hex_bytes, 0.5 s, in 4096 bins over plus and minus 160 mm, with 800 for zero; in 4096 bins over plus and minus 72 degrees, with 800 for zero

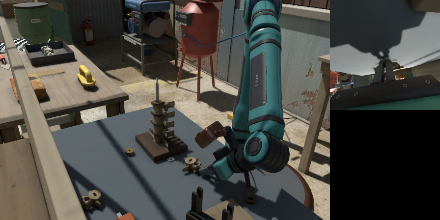R 118 559 689, -56 65 51, -67 0 -74, 6. Camera 579, 0 46 89, 100 0 0

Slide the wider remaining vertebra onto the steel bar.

71C7ED7627E27FD7E1FF8
